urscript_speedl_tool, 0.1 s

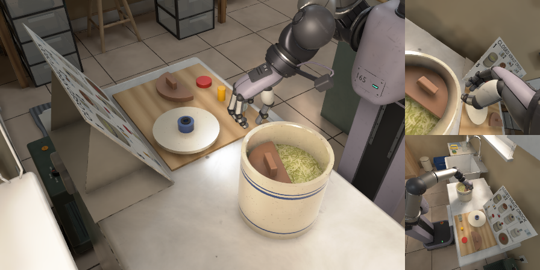R 82 483 557, 0 100 0, -99 0 -15, 14, tips 13 23 103, 20 50 104, 5 50 104, -9 34 52. Base. Camera 684, -1 68 73, 100 2 0

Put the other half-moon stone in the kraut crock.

speedl(in_tool([-0.163, 0.095, 0.013, 0.02, -0.02, 1.09]), a=5)
rq_move(176)
set_thumb([0.000, 0.002, 0.012])
set_index([0.001, 0.010, 0.003])
set_middle([0.000, 0.011, 0.002])
set_ring([0.000, 0.000, 0.000])
set_base([0.000, 0.000, 0.00])
